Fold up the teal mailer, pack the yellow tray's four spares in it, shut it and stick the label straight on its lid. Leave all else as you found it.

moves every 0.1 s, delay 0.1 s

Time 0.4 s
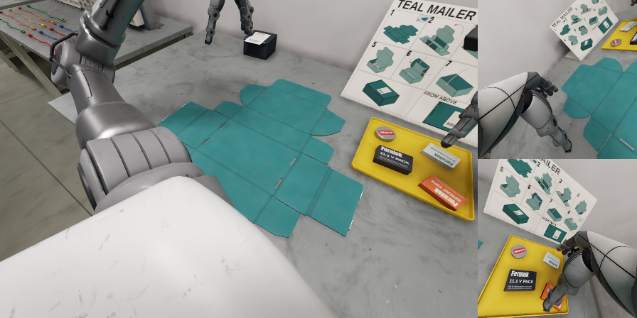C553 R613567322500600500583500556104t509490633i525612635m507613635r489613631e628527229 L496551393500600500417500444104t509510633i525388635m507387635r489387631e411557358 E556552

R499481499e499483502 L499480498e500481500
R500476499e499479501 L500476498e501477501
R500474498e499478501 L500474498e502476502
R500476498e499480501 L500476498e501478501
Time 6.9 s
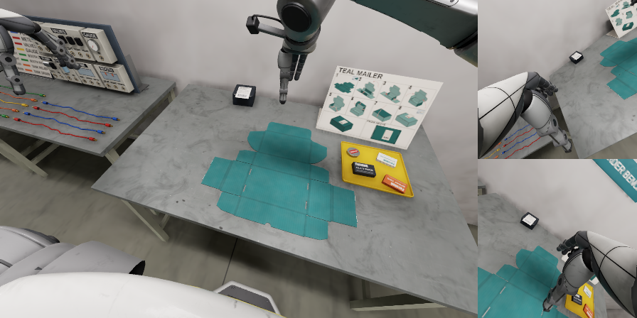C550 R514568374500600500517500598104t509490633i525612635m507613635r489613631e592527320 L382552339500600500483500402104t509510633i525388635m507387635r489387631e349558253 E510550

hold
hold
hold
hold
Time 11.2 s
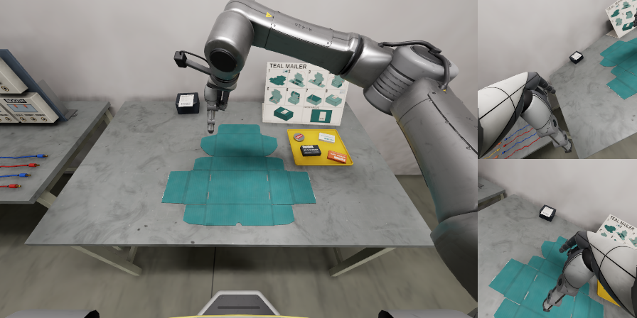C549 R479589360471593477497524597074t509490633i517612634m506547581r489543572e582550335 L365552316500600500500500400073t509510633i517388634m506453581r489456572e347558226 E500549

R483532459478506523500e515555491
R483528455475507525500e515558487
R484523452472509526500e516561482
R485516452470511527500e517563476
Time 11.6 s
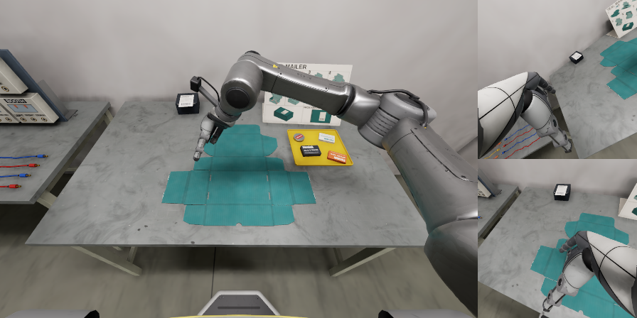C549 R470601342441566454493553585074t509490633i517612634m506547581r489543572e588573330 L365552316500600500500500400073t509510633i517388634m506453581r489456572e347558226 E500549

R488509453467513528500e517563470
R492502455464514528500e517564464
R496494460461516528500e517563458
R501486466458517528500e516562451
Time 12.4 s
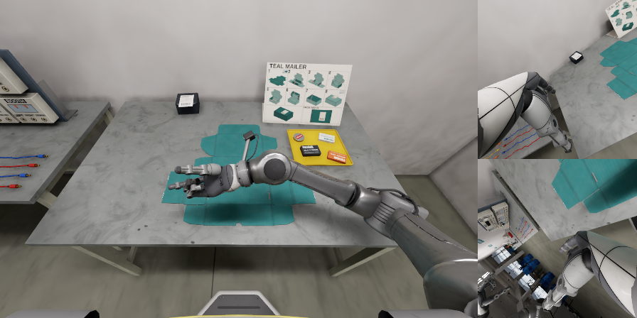C549 R467588317415448493448586499074t509490633i517612634m506547581r489543572e601620293 L365552316500600500500500400073t509510633i517388634m506453581r489456572e347558226 E500549

R538460538431519541500e496532455
R544477545431517541500
R547497545432516540500
R547516540434515539500e489523464
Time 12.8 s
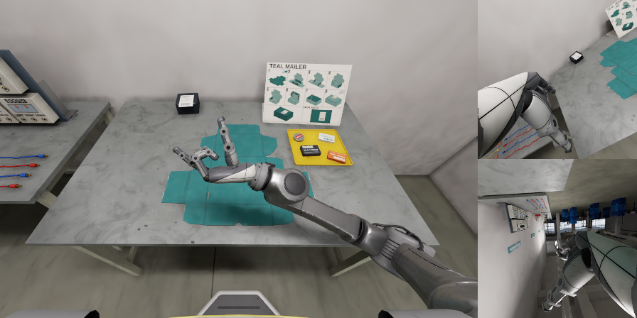C549 R485574337458446573410518461074t509490633i517612634m506547581r489543572e601630278 L365552316500600500500500400073t509510633i517388634m506453581r489456572e347558226 E500549

R544533532437514537500e489520466
R539545521439514536500e488518467
R533554510442514534500e489515469
R527558499445514530500e490513471
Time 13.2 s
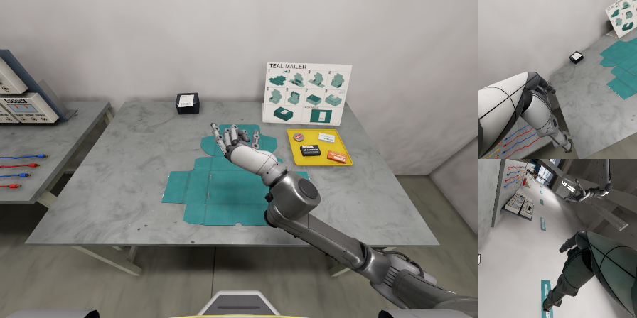C549 R503592351487517598416447498074t509490633i517612634m506547581r489543572e598637265 L365552316500600500500500400073t509510633i517388634m506453581r489456572e347558226 E500549

R522558489449514527500e490511474
R517556480452514524500e491510477
R513552473456514520500e492508479
R509546469461513516500e493506482
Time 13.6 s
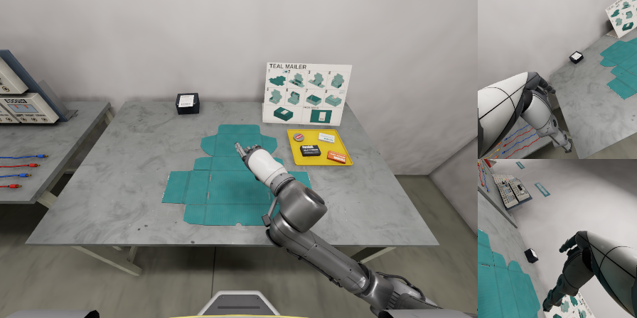C549 R512619345484574565445439556074t509490633i517612634m506547581r489543572e596641254 L365552316500600500500500400073t509510633i517388634m506453581r489456572e347558227 E500549

R507539468465511513500e493505484
R505532469469510510500e494505488
R504526471474509508500e495503490
R503520474479508506500e496502492
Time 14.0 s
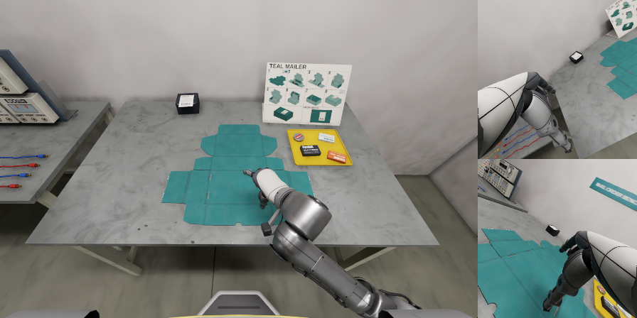C549 R514636330476593527466466587074t509490633i517612634m506547581r489543572e594642246 L365552316500600500500500400073t509510633i517388634m506453581r489456572e347558227 E500549

R503515479483506504500e496502495
R502510484488504502500e497501497
R502505490493502501500e498501499
R501502495
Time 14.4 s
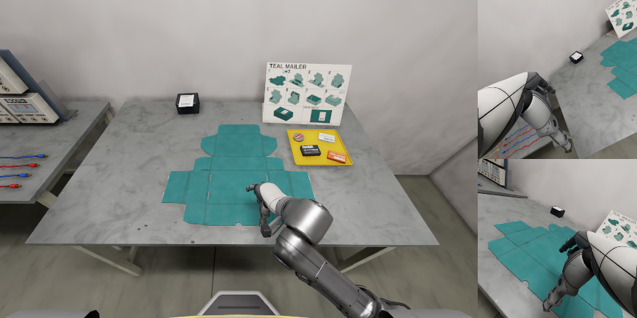C549 R514642321472596508475484595074t509490633i517612634m506547581r489543572e593643244 L365552316500600500500500400073t509510633i517388634m506453581r489456572e347558227 E500549

R501500498499500500500
hold
hold
hold
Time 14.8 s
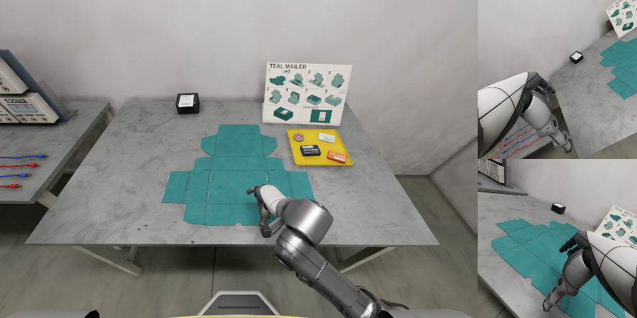C549 R514642321472596507475486596074t509490633i517612634m506547581r489543572e593643244 L365552316500600500500500400073t509510633i517388634m506453581r489456572e347558227 E500549

hold
hold
R501499498
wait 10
R502514499t501504501i500492502 L500519510500503497500t500496500i499507501
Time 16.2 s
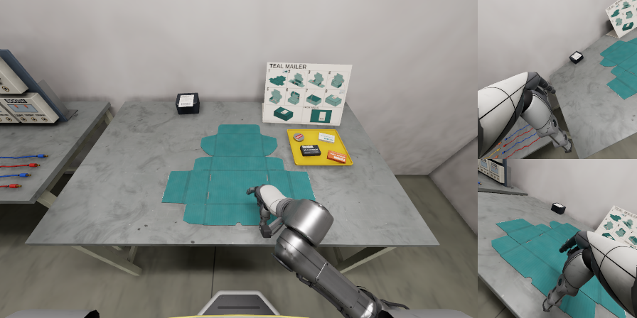C549 R514642321472596507475486596074t509490633i517612634m506547581r489543572e593643244 L365552316500600500500500400073t509510633i517388634m506453581r489456572e347558227 E500549

R502528499t501507501i499489502 L500539521499507494500t501493501i499510501
R501532499t502510500i500487501 L502548526498508493500t502490501i500512501
R501529500t502510500i500489500 L506547526499509494500t502490500i500510500
R501528499t502510500i500490496 L511546526500509495500t502489500i500510497
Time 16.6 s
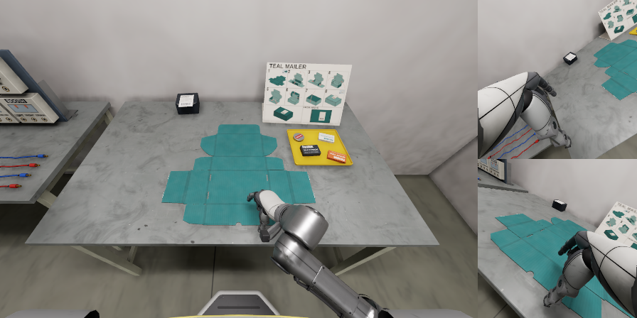C549 R515653321472596506475486596058t510499634i516599636m506547581r489543572e594643237 L366567325508600497491497400058t510501634i516400635m506453581r489456572e348563228 E500549

R501525499500500501500t502510497i500490493 L516545526500509495500t502490497i500511494
R502516498t503510493i500490490 L520543526501510495500t502490494i500510491
R502505499500500500500t502510490i500491491 L524542526501510496500t502490490i500510491
R501500499t503510491i500496495 L527540526501510496500t502491491i500504495
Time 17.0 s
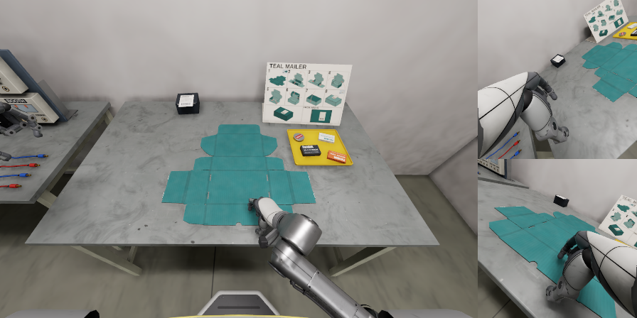C549 R515662321471596506475486596037t513513629i517585627m506547581r489543572e595643233 L373586336514599494476497403037t513487630i516415628m506453581r489456572e348566235 E500549

Rt501504495i500497498 L530539525501510497500t501497495i500503497
Rt500502498 L533537524502511497500t500498497i500501499
L536535522502511497500t500499499
Rt500502500 L539533521502511498500
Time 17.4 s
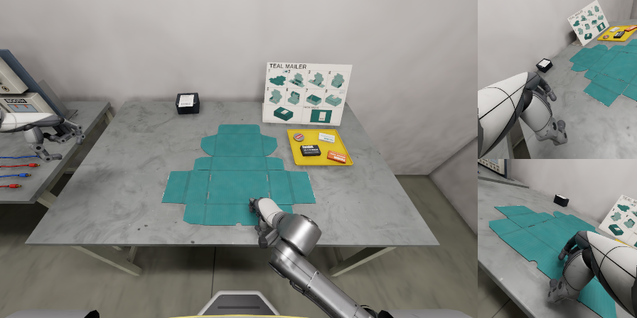C549 R515662320472596506475486596029t514518622i517581623m506547581r489543572e595643233 L385603347518598491461499408029t514482622i517419623m506453581r489456572e349572246 E500549

Rt499500502i500498500m500500499r500500499 L540532521502511498500t499500503i500502500
Rt500505501i501494499m500500497r500501498 L542531520502512498500t500496501i501506499m500500498r500500498
Rt500499500i500500501m500499500r500501500 L544530518502512499500t500501500i500501500m500500499r500500499
Rt500504498i500498499m500499500r500500499 L547528516502512500500t500496498i500503499
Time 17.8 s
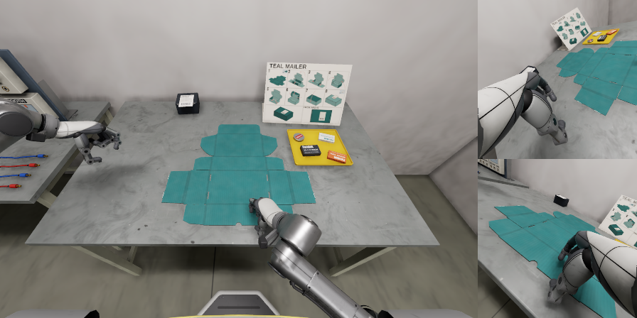C549 R515662320472596506475486596025t515521624i517577623m506547579r489544571e595643233 L402617356518598489446501416025t515480624i517423623m506453579r489456571e355584260 E500549

Rt500500499i499504501m500500501r500500501 L548526514503513500500t500500499i499497501m500500501r500500501
L549525513503513500500
Rt500499500r500500501 L550524511503513500500
L551523509503513501500
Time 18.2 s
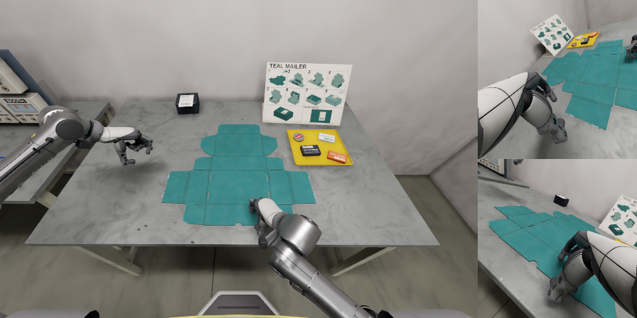C549 R515662320472596506475486596026t515521622i517580624m506547580r489544571e594643233 L422629362516598488431503428026t515479622i517420624m506453580r489456571e364594273 E500549

L551522508503514502500i500499500
L552520506504514502500
L552520504504514502500
L552519501504515502500
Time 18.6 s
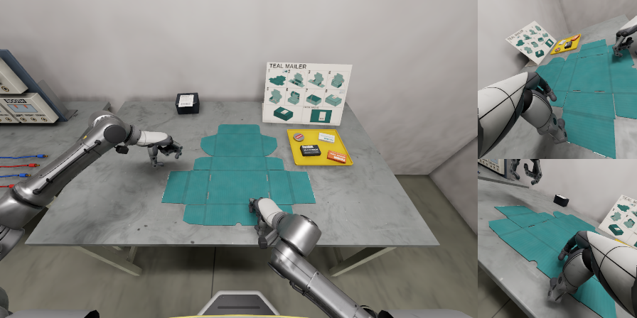C549 R515662320472596506475486596027t515521622i516581624m506547580r489544572e594643232 L443638366511599490417503444027t515479622i517419624m506453580r489456571e375602284 E500549

L552519499505516503500
L553518498506516503500
L553518496506516503500
L552518493506517504500
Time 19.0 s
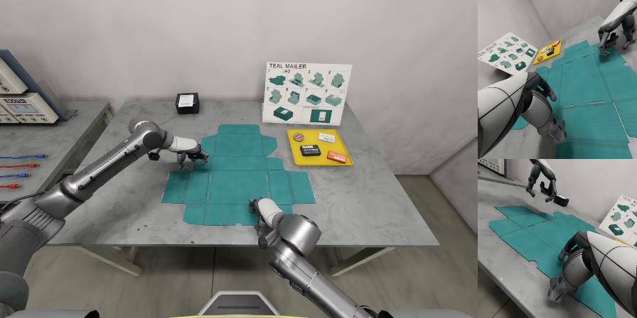C549 R514662320472596506475486596027t515521622i516581624m506547580r489544572e594643232 L465647366505600494406503465027t515479622i517419624m506453580r489456571e388608294 E500549

L547519492506516504500
L530524494504510502500
L510529497
L500526499
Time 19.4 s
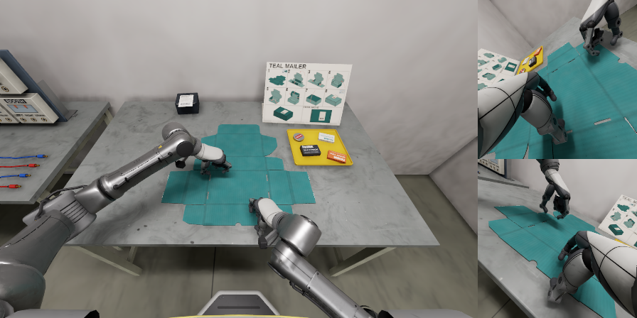C549 R514662320472596506475486596027t515521622i516581624m506547580r489544572e594643232 L480657364500600500401500483027t515479622i517419624m506453580r489456571e397612298 E500549

L499519499
L499513499
L500510499
L500510499
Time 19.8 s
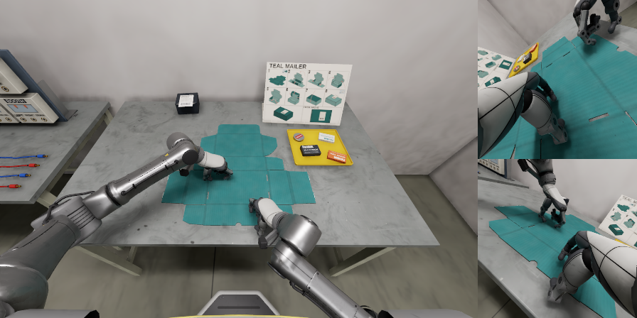C549 R514662320472596506475486596027t515521622i516581624m506547580r489544572e594643232 L480665364500600500401500483027t515479622i517419624m506453580r489456571e399614296 E500549

L500509499
L499508499
L499508499
hold
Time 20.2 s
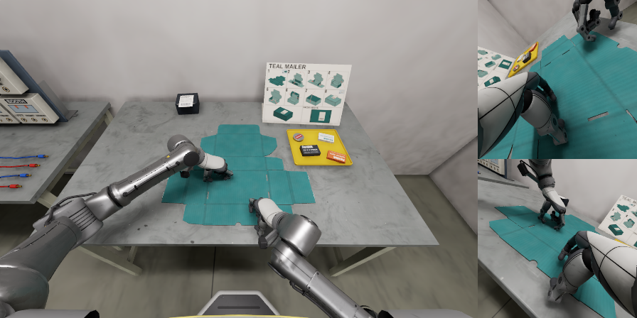C549 R514662321472596506475486596027t515521622i516581624m506547580r489544572e594643233 L480667365501600501401501483027t515480621i517420622m506453580r489456571e399615297 E500549

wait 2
Lt500499502
Li499499502
R499499501
hold
Lt500498502i499499502
Li499499503
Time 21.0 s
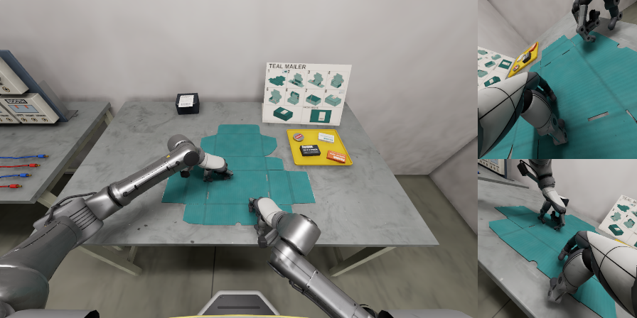C549 R514662321472596506475486596027t515521622i516581624m506547580r489544572e594643234 L480666365501600501401501483027t515480622i517420623m506453580r489456571e399615297 E500549

hold
R500500500 L499509499
R499502501 L499511499i499498502
R499505501 L499514499
R499507501
R500508502 L499514499499500501500i499497502
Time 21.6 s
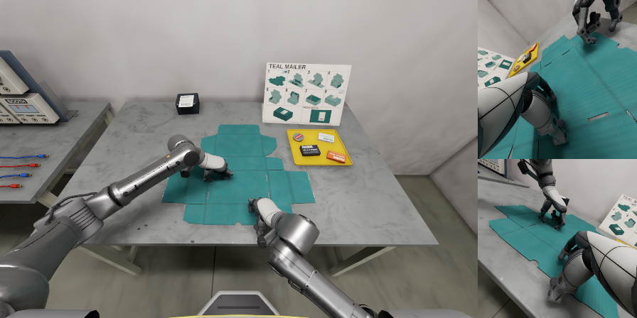C549 R514664322472596506475486596027t515521622i516581624m506547580r489544572e593643234 L480666366501600501402501483027t515480622i517420623m506453580r489456571e399615298 E500549

R500508502
R500508502
R500505503 Li499497503
R500502504 Lt500497502
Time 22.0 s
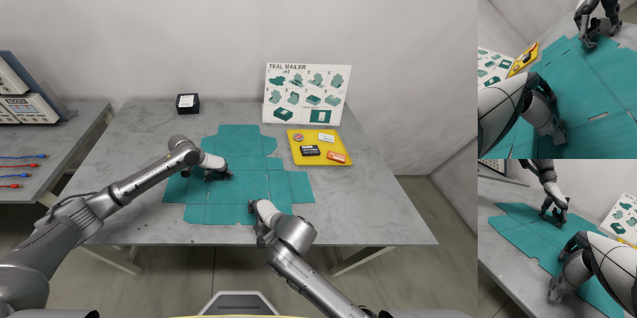C549 R514666322472596506475486596027t515521622i516581624m506547580r489544572e593643234 L480666366501600501402501483027t515480622i517420623m506453580r489456571e399615298 E500549

R499502506
R499502507 Lt500497503i499496503
R498501508
R498501508t500500501
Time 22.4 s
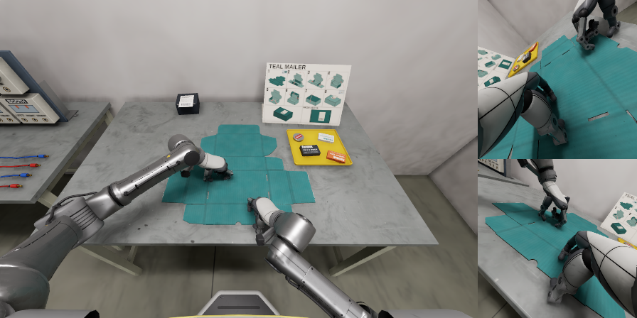C549 R513666325472596506475487596029t514518622i516581624m506547580r489544572e593643236 L480666366500600501402501483027t515480622i517420623m506453580r489456571e399615298 E500549

R499502507 Lt500497502i499496503
Rt501505501
R500500503t501507501
R500497503t501509501
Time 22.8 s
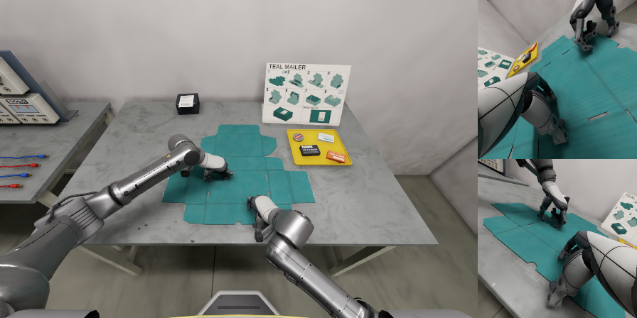C549 R513666326472596506475487596033t514515623i516581624m506547580r489544572e592644238 L480666366500600501401500483027t515479622i517420623m506453580r489456571e399615298 E500549

R500495504t501510500
R499492504t502511499e503498506 Li499495503
R499490505502500501500t502512498e503498506 Le504507495
R499489505503500501500t502512498e502499504
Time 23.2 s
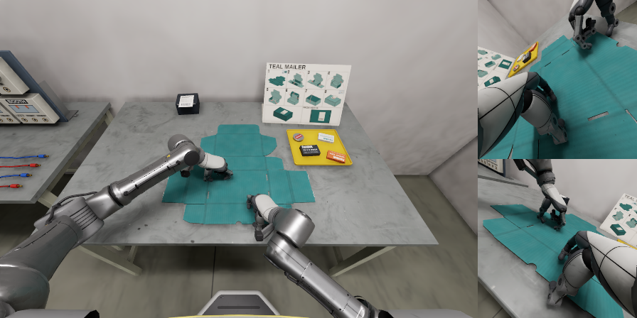C549 R512663326471596507475486596027t515521623i516581624m506547580r489544572e593643239 L480666366501600501402501483026t515479622i517419623m506453580r489456571e400615298 E500549

R500485505504500501500t501504499e501500502
R501480507507500502500t499496500e501500500
R501478510508500502500e501500501
R501480511508500502500t499496500e501500502
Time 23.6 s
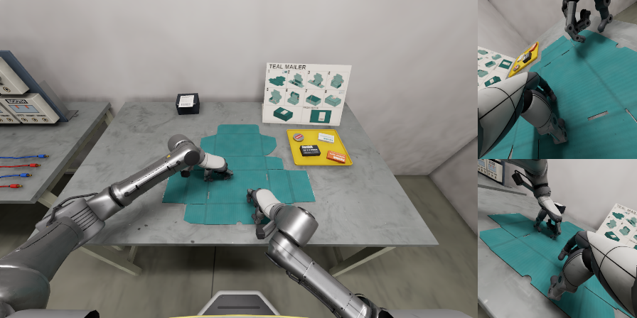C549 R513655329469594515475477594025t515523622i516581624m506547580r489544572e593643240 L480666366501600501402501483026t515479622i517419623m506453580r489456571e400615297 E500549

R501481514509500503500e501500504
R502483517508500502500e501500506
R502486520505500501500 Lt500498502
R502490522502500501500
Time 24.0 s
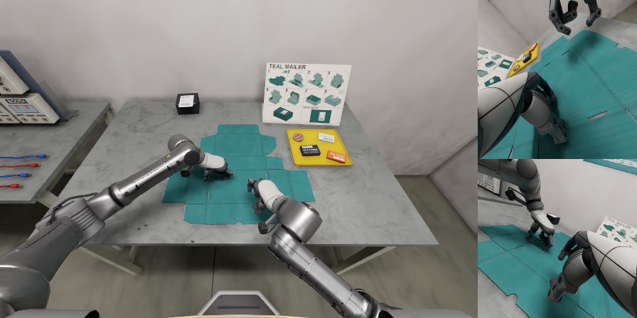C549 R513648337467591525476466591027t515521622i516581624m506547580r489544572e593643243 L480666366501600501402501483026t515479622i517419623m506453580r489456571e400615297 E500549

R502495524
R502499525
R503505524
R502508522499499499500 Lt500499502
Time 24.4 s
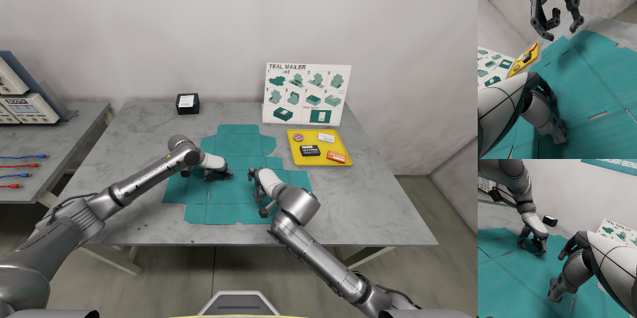C549 R514647347466591525476466591027t515521622i516581624m506547580r489544572e593642252 L480666366501600501402501483026t515479622i517419623m506453580r489456571e400615297 E500549

R499507516496497495500
R496506510493495490500
R495505507491494488500
R495505507491493488500 Li499495503
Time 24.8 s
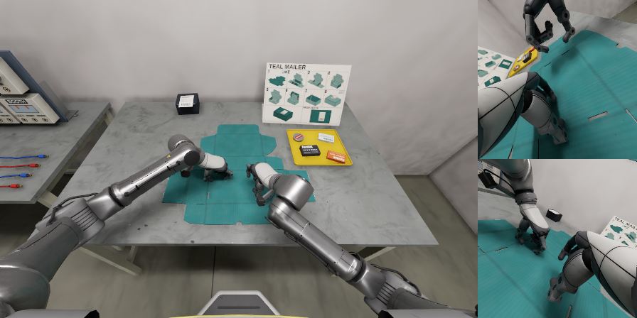C549 R513651351476596515467477592027t515521622i516581624m506547580r489544572e594638265 L480666366501600501402501482026t515479622i517420623m506453580r489456571e400615297 E500549

R496505508492494489500
R497506510493495491500
R498509514496497494500
R499511516
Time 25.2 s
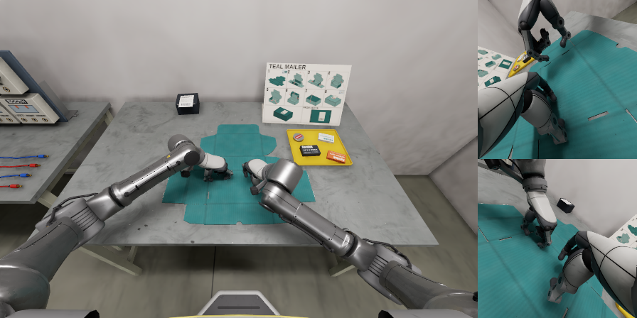C549 R512654355488599504458491590027t515521622i516581624m506547580r489544572e593634277 L480666366501600501402501482026t515479622i517420623m506453580r489456571e400615297 E500549

R500510511
R501508504 Li499494503
R500507500
R500507500
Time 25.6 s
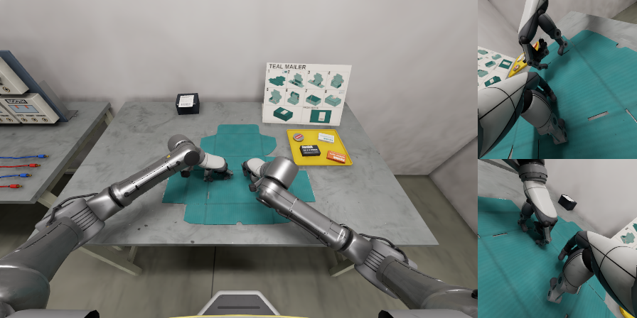C549 R512657358489599504458491590027t515521622i516581624m506547580r489544572e592634278 L480666366501600501402501482026t515479622i517420623m506453580r489456571e400615297 E500549

hold
hold
hold
R502497479499502504500 L499515498
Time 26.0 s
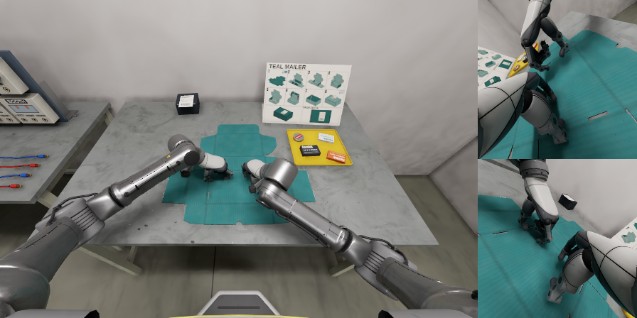C549 R512658358489599505458491590027t515521622i516581624m506547580r489544572e592634277 L480666366501600501402501483026t515479622i517419623m506453580r489456571e400615297 E500549

R505494458499505507500e510512463 L499516498
R506493449499506507500 Lt500499502
R506494449499506507500
R505494449499506508500 Lt500500502
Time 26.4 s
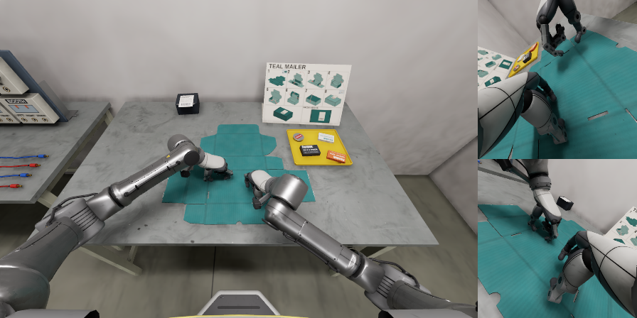C549 R513655338479598505466488593027t515521622i516581624m506547580r489544572e595640259 L480666366501600501402501483026t515479622i517419623m506453580r489456571e400615297 E500549

R505498452499506507500
R504515464499504505500
R502532478499502503500 Li499494503
R501529491
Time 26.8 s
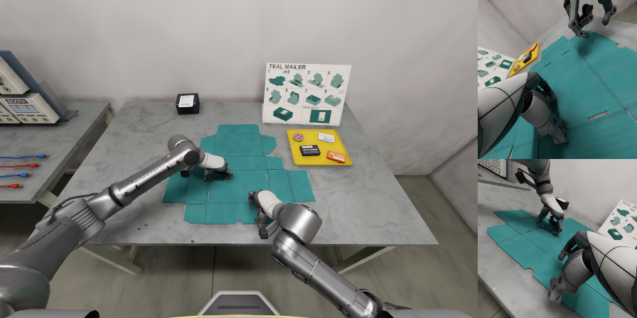C549 R514661323472596506473486595027t515521622i516581624m506547580r489544572e596642239 L480666366501600501402501483026t515479622i517419623m506453580r489456571e400615298 E500549

R501517499
R501510502
R501509502
R500505502
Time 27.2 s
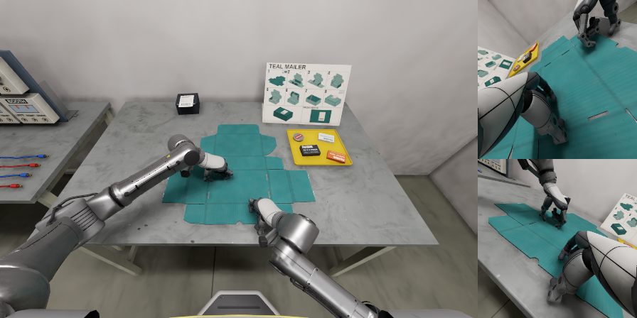C549 R515666323471596506473486595027t515521622i516581624m506547580r489544572e596642236 L480666366501600501402501483026t515479622i517419623m506453580r489456571e400615297 E500549

hold
R500502501
Li499493503
Rt500500501
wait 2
R500502502
R500503504
R500503505t500499501
